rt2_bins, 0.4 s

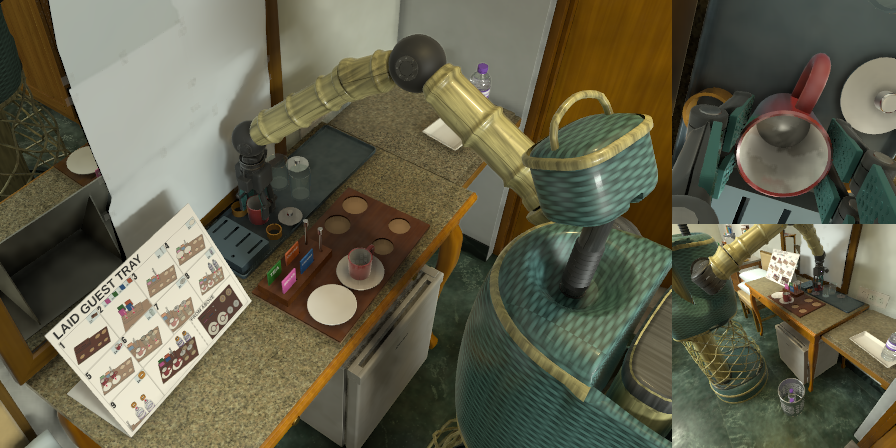R 892 -70 816, -1 0 -100, -99 -16 1, 56. Base. Camera -113 799 2178, 44 -52 -74, -76 -65 0

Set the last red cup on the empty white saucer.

0 103 135 174 128 128 131 139 128 128 128
